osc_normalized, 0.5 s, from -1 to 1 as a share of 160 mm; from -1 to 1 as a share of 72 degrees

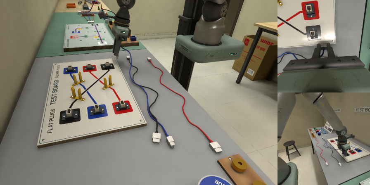R 62 -510 865, 0 -23 -97, -100 0 0, 21. Camera 823 -648 1172, -78 27 -57, 30 95 4

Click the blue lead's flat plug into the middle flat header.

[0.455, -0.177, 0.458, 0.015, 0.001, 0.000, 0.79]
